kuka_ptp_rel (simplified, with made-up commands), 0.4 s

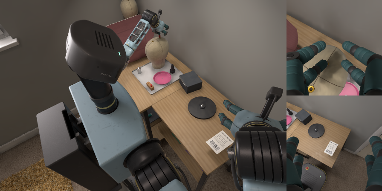R joints 5 82 56 136 -66 92 -66, 339 -262 530, 65 36 -67, 48 -88 -1, 112, tips 19 -66 131, 19 66 131, -19 66 131, -19 -66 131. L joints 43 42 0 72 24 -80 105, 620 567 291, 56 32 -76, 49 -87 0, 26, tips 19 21 131, 19 -22 131, -19 -20 130, -19 21 131. Torso joints 735. Base. Camera 40 -350 934, 22 60 -77, 86 -50 -14

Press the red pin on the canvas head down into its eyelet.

R: PTP_REL {A1 -0.06, A2 0.17, A3 -0.10, A4 -0.10, A5 -0.03, A6 -0.16, A7 -0.04}
L: PTP_REL {A1 -0.14, A2 -0.03, A3 0.11, A4 -0.52, A5 0.01, A6 0.54, A7 -0.27}
L: GRIP(26.4)
L: SET_middle({middle_x 0.0, middle_y -1.0, middle_z 1.4})
